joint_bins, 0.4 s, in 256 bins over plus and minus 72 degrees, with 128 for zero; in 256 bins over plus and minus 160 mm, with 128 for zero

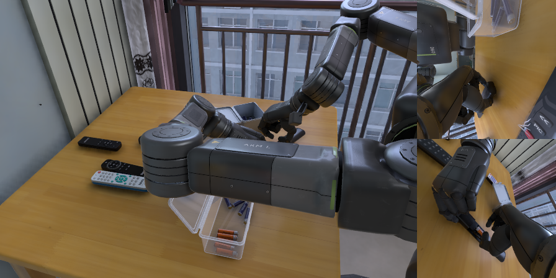R joints 106 28 -108 131 48 -88 100, 421 -71 40, 2 -13 -99, 100 10 1, 5, tips 18 32 106, 18 60 107, 6 44 73, -10 40 65, -21 39 59. L joints 96 25 -104 81 142 -78 -157, 429 5 13, -5 -65 -76, 100 -8 0, 17, tips 12 -25 124, 14 -69 125, 7 -45 62, -10 -43 55, -22 -42 51. Torso joints 172. Base. Camera 54 589 573, 56 -59 -58, -75 -66 -5

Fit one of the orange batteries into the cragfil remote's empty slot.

125 119 130 123 131 111 145 13 128 129 129 128 129 128 128 127 128 128 128 128 127 128 128 128 128 128 128 128 128 128 6 128 128 128 128 128 128 128 128 128 128 128 128 128 128 128 128 128 128 128
